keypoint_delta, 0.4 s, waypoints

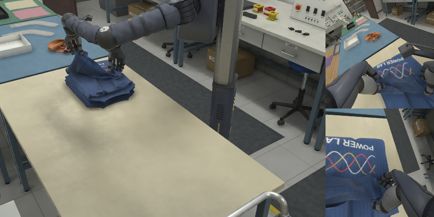R -275 869 1753, -18 86 -49, 21 52 83, 50, tips 15 14 125, 21 79 126, 4 79 125, -12 80 121, -28 82 109. L -424 754 1730, 25 97 -2, 47 -14 -87, 0, tips 14 -39 126, 17 -54 126, 5 -51 127, -13 -47 122, -28 -49 109. Base. Camera 1783, 0 54 84, 100 0 0

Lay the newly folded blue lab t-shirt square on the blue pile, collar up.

R501502502502505508497496492t500505500i500494500m500495500r500495500l500495500 L500500500t504466485i502519493m500512494r500499500l500500500 B500500500
